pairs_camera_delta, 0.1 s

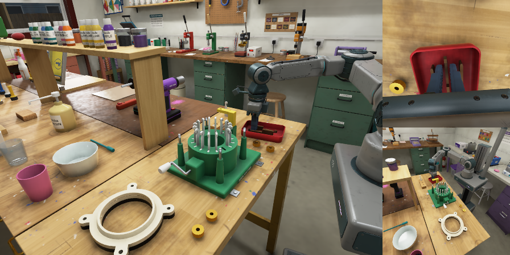R 262 0 934, 4 89 45, 46 -42 79, 13. Camera 1312, -4 -89 -44

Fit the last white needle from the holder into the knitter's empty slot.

position x=+0 y=+0 z=+0 rotation rx=+0.0 ry=+0.0 rz=+0.1 grip=+7
